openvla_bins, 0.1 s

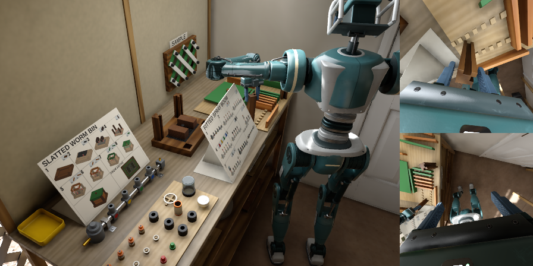R 735 -522 1541, 1 80 59, 100 4 -7, 110. L 278 -186 1646, 6 89 45, 95 -19 25, 52. Base. Camera 1835, -1 -80 -59

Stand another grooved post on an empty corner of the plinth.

128 128 128 128 128 128 255 128 130 129 128 128 128 120 128 128 128
